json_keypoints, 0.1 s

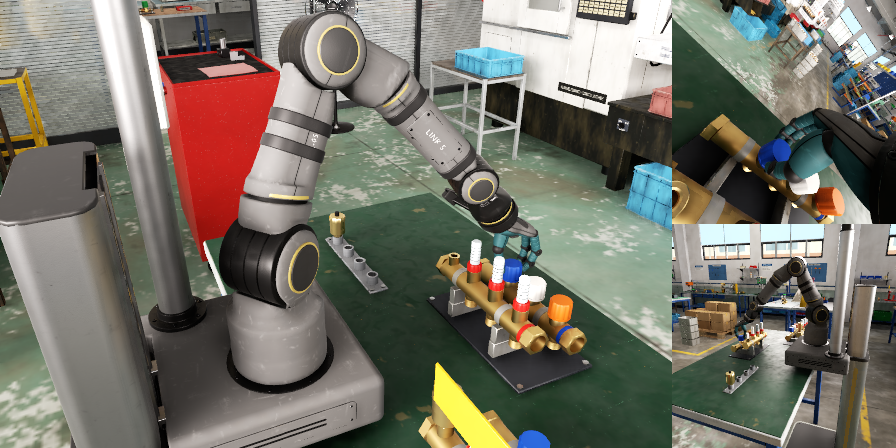R 501 62 101, 0 1 -100, 100 -5 0, 27, tips 12 18 104, 20 57 105, 6 58 105. Base. Camera -75 -594 620, 32 83 -46, 93 -37 -4
{"arm": {"points": [501.6, 60.2, 220.7, 477.7, 63.0, 100.8, 524.7, 60.5, 100.6], "thumb": [12.5, 18.1, 104.3], "index": [19.9, 57.3, 105.5], "middle": [5.5, 58.3, 105.1]}, "base": [0.0, 0.0, 0.000]}

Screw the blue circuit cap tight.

{"arm": {"points": [500.8, 60.5, 220.4, 484.9, 64.9, 100.4, 516.3, 56.2, 100.4], "thumb": [15.2, 41.2, 97.4], "index": [18.3, 44.9, 101.5], "middle": [5.0, 46.1, 100.7]}, "base": [-0.1, -0.1, 0.000]}
